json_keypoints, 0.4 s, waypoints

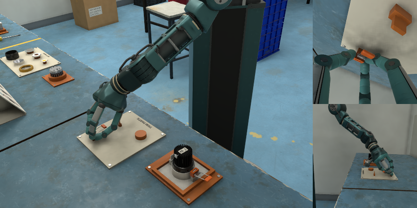R 211 -443 30, 37 -49 -79, 80 60 0, 13, tips 0 -28 153, 7 4 152, -8 4 152. Base. Camera 889 -272 555, -84 1 -54, 5 100 -5
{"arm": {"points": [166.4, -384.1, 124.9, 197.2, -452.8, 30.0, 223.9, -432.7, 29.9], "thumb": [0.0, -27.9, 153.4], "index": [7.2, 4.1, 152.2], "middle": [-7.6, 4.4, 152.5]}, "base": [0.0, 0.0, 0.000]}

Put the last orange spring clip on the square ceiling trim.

{"arm": {"points": [166.4, -383.9, 151.1, 202.4, -446.4, 54.7, 219.7, -436.1, 56.6], "thumb": [0.0, -19.0, 150.5], "index": [2.1, 1.4, 149.4], "middle": [-1.8, 1.5, 149.5]}, "base": [1.3, 0.0, 0.001]}
